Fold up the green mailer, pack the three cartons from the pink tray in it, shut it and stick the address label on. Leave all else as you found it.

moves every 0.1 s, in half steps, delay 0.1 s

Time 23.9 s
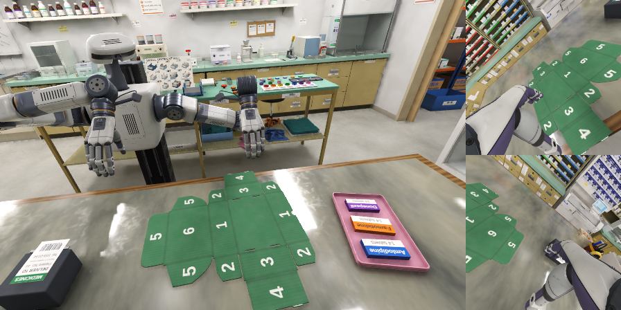C532 R406586391500600500508500400096t515488623i521606624m504606625r487607622l472604602e323547398 L511598422500600500492500600096t515512623i521394624m504394625r487393622l472396602e511607503

hold
R500498500 L500498500
R500492500e500492500 L500492500e500492500
R500482500e500482500 L500484500e500482500
R500474500e500472500 L500474500e500474500
R500466500e500466500 L500466500e500466500
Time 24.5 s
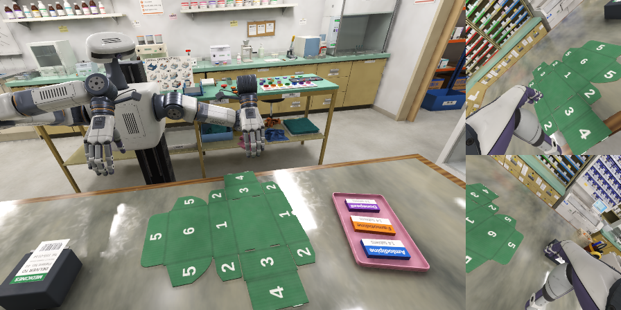C532 R406584391500600500508500400096t515488623i521606624m504606625r487607622l472604602e323544398 L511595422500600500492500600096t515512623i521394624m504394625r487393622l472396602e511604503

R500458500e500460500 L500458500e500458500
R500450500e500454500 L500450500e501452499
R500444500e500448503 L500444500e503448497
R500446500e500448503 L500444500e503448497
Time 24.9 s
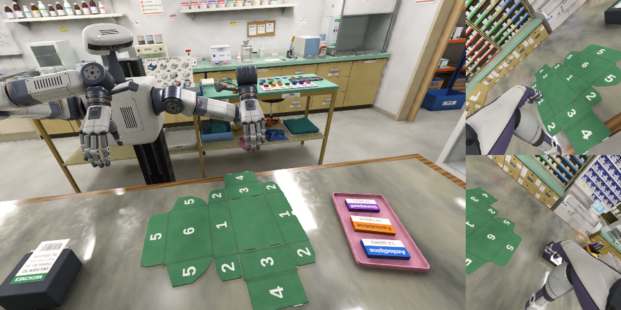C532 R406575391500600500508500400096t515488623i521606624m504606625r487607622l472604602e323535398 L511587422500600500492500600096t515512623i521394624m504394625r487393622l472396602e511595503

R500452500e500454500 L500452500e501454499
R500456500e500456500 L500456500e500456500
R500458500e500458500 L500458500e500458500
R500458500e500458500 L500458500e500458500
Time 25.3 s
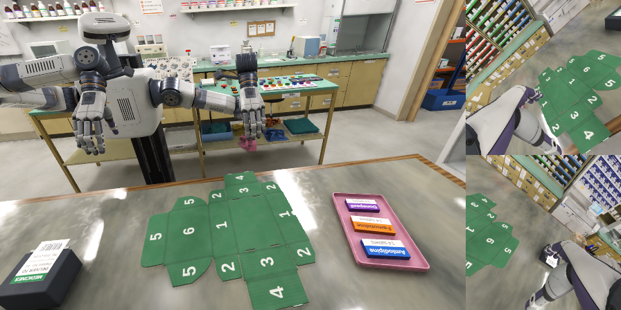C532 R406567391500600500508500400096t515488623i521606624m504606625r487607622l472604602e323528398 L511578422500600500492500600096t515512623i521394624m504394625r487393622l472396602e511588502

R500460500e500460500 L500460500e499460501
R500460500e500458500 L500460500e499460501
R500458500e500456500 L500456500e500456500
R500456500e500456500 L500456500e500456500
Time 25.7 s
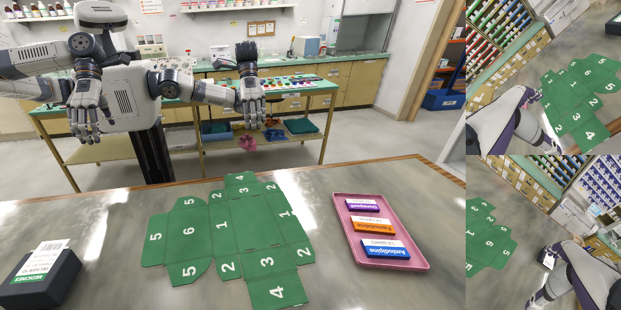C532 R406558391500600500508500400096t515488623i521606624m504606625r487607622l472604602e323520398 L511570422500600500492500600096t515512623i521394624m504394625r487393622l472396602e511580502

R500456500e500456500 L500456500e500456500
R500458500e500458500 L500458500e499458501
R500458500e500458500 L500458500e499458501
R500458500e500458500 L500458500e499458501
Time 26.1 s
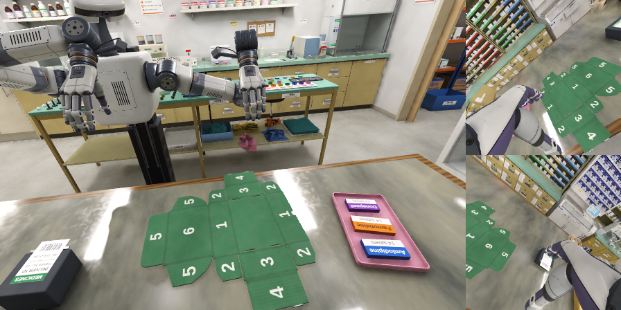C532 R406549391500600500508500400096t515488623i521606624m504606625r487607622l472604602e323509398 L511560422500600500492500600096t515512623i521394624m504394625r487393622l472396602e511569502

R500456500e500456500 L500458500e500458500
R500458500e500458500 L500458500e500458500
R500458500e500458500 L500458500e500458500
R500456500e500456500 L500454500e500456500
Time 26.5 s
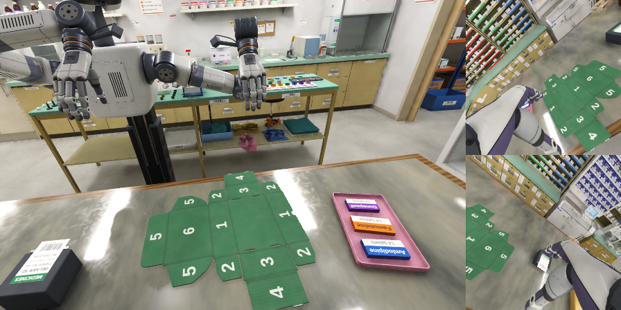C532 R406540391500600500508500400096t515488623i521606624m504606625r487607622l472604602e323500398 L511552422500600500492500600096t515512623i521394624m504394625r487393622l472396602e511561502

R500456500e500456500 L500456500e500456500
R500454500e500456500 L500454500e500456500
R500454500e500454500 L500456500e500454500
R500454500e500454500 L500454500e500454500
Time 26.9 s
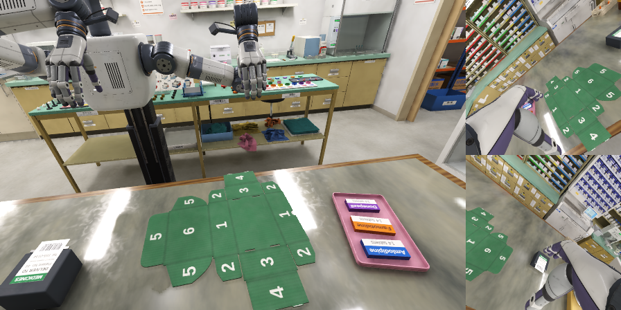C532 R406531391500600500508500400096t515488623i521606624m504606625r487607622l472604602e323492398 L511543422500600500492500600096t515512623i521394624m504394625r487393622l472396602e511552502

R500458500e500456500 L500456500e499456501
R500456500e500456500 L500456500e500456500
R500458500e500456500 L500458500e500458500
R500456500e500456500 L500456500e500456500
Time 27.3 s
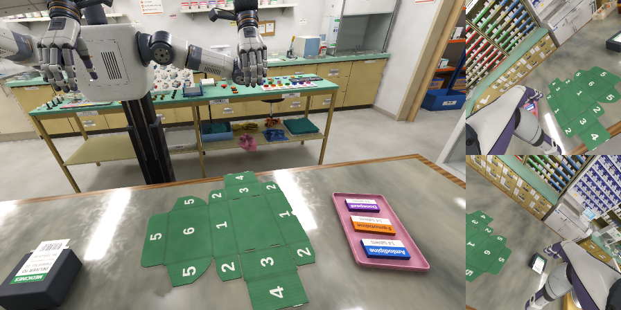C532 R406523391500600500508500400096t515488623i521606624m504606625r487607622l472604602e323483398 L511534422500600500492500600096t515512623i521394624m504394625r487393622l472396602e511543502

R500456500e500456500 L500456500e500456500
R500456500e500456500 L500456500e500456500
R500458500e500458500 L500460500e499458501
R500462500e500460497 L500462500e497460503
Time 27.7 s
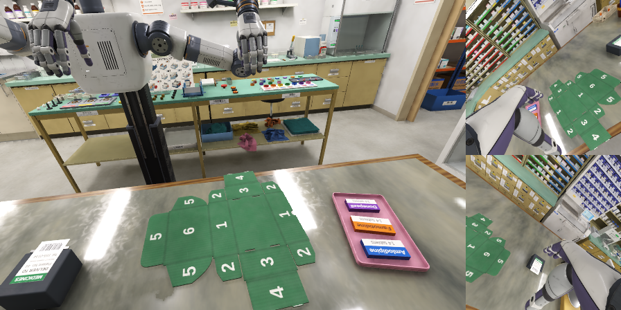C532 R406514391500600500508500400096t515488623i521606624m504606625r487607622l472604602e323474398 L511525422500600500492500600096t515512623i521394624m504394625r487393622l472396602e511535502

R500470500e500464497 L500470500e496466504
R500480500e499474499 L500480500e497476503
R500490500 L500490500
hold
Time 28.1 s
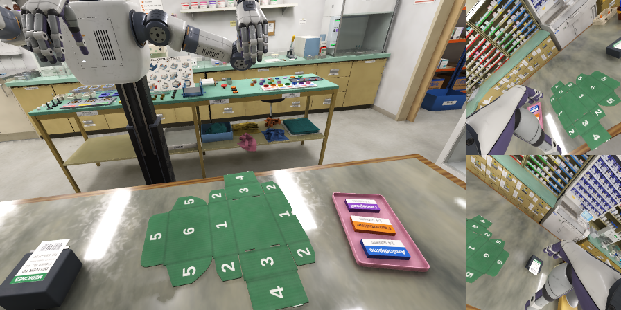C532 R406509391500600500508500400096t515488623i521606624m504606625r487607622l472604602e323469398 L511520422500600500492500600096t515512623i521394624m504394625r487393622l472396602e511530503

hold
hold
hold
hold
R500498500 B500505500
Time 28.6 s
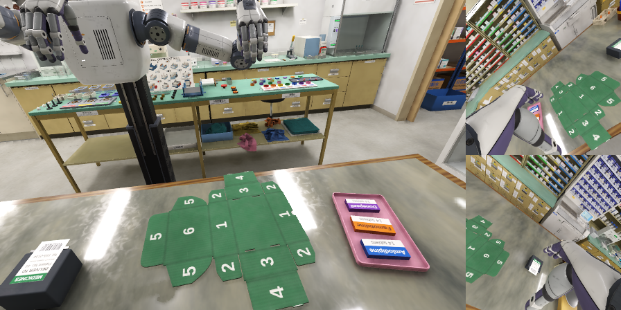C532 R406509391500600500508500400096t515488623i521606624m504606625r487607622l472604602e323469398 L511520422500600500492500600096t515512623i521394624m504394625r487393622l472396602e511530503

B500514501
B499525501
B499534501
B499543501
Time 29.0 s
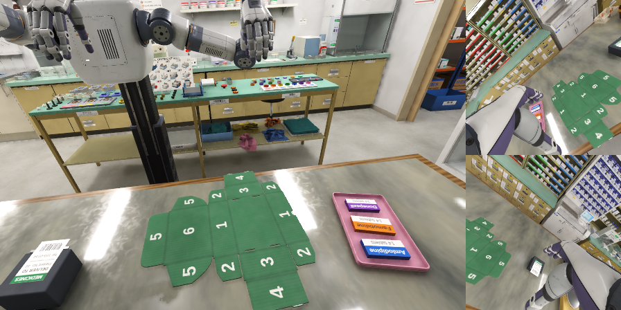C532 R414508391501600500508500400096t515488623i521606624m504606625r487607622l472604602e332469399 L519519423501600500492500600096t515512623i521394624m504394625r487393622l472396602e520530504

B498552502
B498558502
B499563503
B498568503
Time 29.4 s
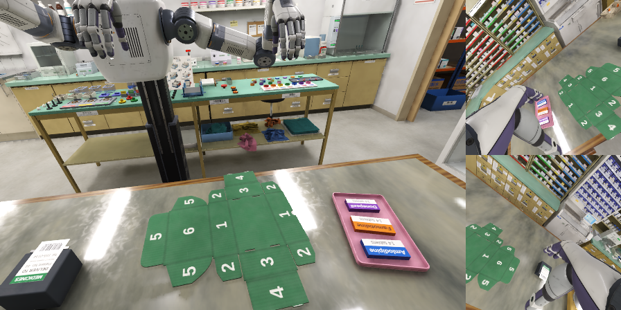C532 R435508394500600500509500400096t515488623i521606624m504606625r487607622l472604602e349469400 L540520426500600500491500600096t515512623i521394624m504394625r487393622l472396602e536530507

B498570503
B499572502
B499571502
B498569503
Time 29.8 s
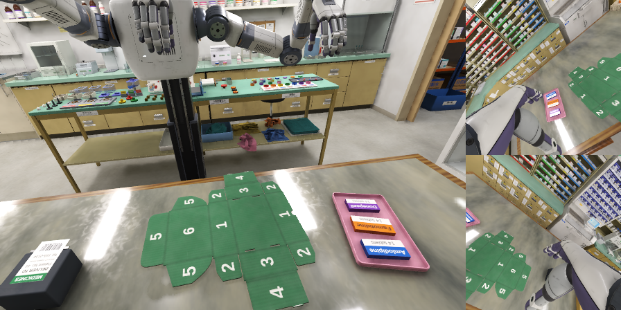C532 R466508398500600500510500400096t515488623i521606624m504606625r487607622l472604602e378469403 L570520430500600500490500600096t515512623i521394624m504394625r487393622l472396602e565530511

B499566503
B500562502
B499555502
B499547502
